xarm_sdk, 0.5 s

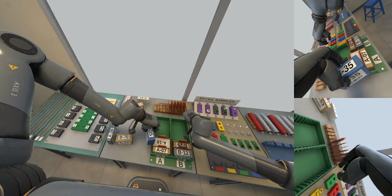R 482 -242 173, 19 -41 -89, 92 40 1, 12, tips 17 32 123, 25 61 125, 6 61 125, -13 40 66. L 390 11 194, -1 7 -100, -21 97 7, 37, tips 17 -20 124, 26 -73 125, 6 -73 124, -13 -42 57. Base. Camera 130 6 743, 68 6 -73, 9 -100 0
right.set_servo_cartesian([481.9, -241.6, 172.8, 179.4, 26.8, 113.3])
right.set_gripper_position(109)
right.move_thumb(16.9, 32.4, 123.2)
right.move_index(24.8, 61.4, 124.9)
right.move_middle(5.6, 61.0, 124.7)
right.move_ring(-13.1, 40.5, 66.3)
left.set_servo_cartesian([390.4, 10.6, 193.5, 176.1, 0.1, -167.6])
left.set_gripper_position(326)
left.move_thumb(16.7, -20.0, 123.5)
left.move_index(25.9, -73.3, 124.5)
left.move_middle(5.6, -73.3, 124.5)
left.move_ring(-13.5, -42.0, 56.5)
base.move(0.0, 0.0, 0.0)

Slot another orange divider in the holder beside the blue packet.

right.set_servo_cartesian([591.6, -226.7, 186.5, 179.7, 24.5, 144.1])
right.set_gripper_position(112)
right.move_thumb(17.2, 32.2, 123.3)
right.move_index(24.4, 61.3, 124.9)
right.move_middle(5.6, 60.9, 124.7)
right.move_ring(-13.3, 40.2, 66.9)
left.set_servo_cartesian([436.9, -74.7, 218.3, 170.2, -0.1, -136.8])
left.set_gripper_position(194)
left.move_thumb(17.8, -32.8, 121.4)
left.move_index(25.0, -66.8, 123.4)
left.move_middle(5.6, -67.7, 123.1)
left.move_ring(-13.3, -42.0, 56.4)
